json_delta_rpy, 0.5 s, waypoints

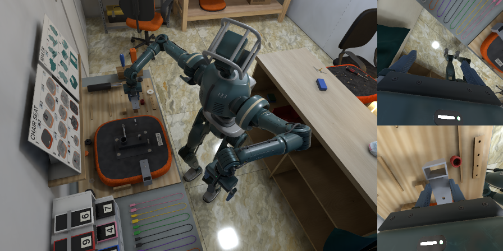R 311 -481 109, 0 0 -100, -91 42 0, 44. L 449 366 385, 0 0 -100, 0 -100 0, 110. Base. Camera 850 553 1277, -45 -43 -78, -75 66 7

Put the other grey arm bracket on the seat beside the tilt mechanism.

{"right": {"position": {"x": 47.1, "y": 127.6, "z": 32.7}, "rotation": {"roll": 0.1, "pitch": 0.0, "yaw": 0.1}, "grip": 0.31}, "left": {"position": {"x": -0.1, "y": 0.3, "z": -0.2}}, "base": {"forward": 0.1, "left": 0.0, "turn_left": 0.0}}
